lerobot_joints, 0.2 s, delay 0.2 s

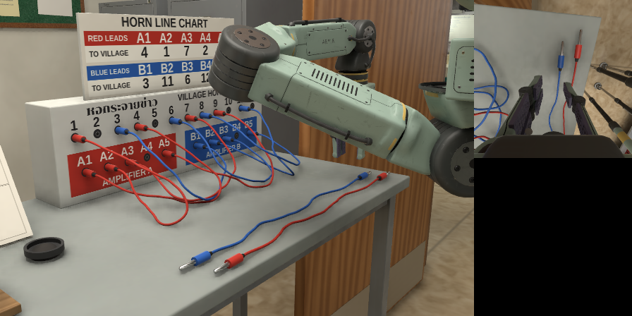R joints -38 110 67 129 -119 -91 -10, 502 -191 77, 1 -5 -100, -100 -7 0, 38. Torso joints 547. Base. Camera 31 767 324, 62 -74 -25, -77 -64 -1
{"j1.pos": -38.4, "j2.pos": 110.3, "j3.pos": 67.2, "j4.pos": 129.3, "j5.pos": -119.3, "j6.pos": -90.6, "j7.pos": -10.2, "grip.pos": 32, "t1.pos": 547.0, "forward.pos": 0.0, "left.pos": 0.0, "turn_left.pos": 0.0}

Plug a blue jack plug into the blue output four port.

{"j1.pos": -32.4, "j2.pos": 106.4, "j3.pos": 69.3, "j4.pos": 130.8, "j5.pos": -115.3, "j6.pos": -91.0, "j7.pos": -12.4, "grip.pos": 32, "t1.pos": 546.8, "forward.pos": 0.0, "left.pos": 0.0, "turn_left.pos": 0.0}
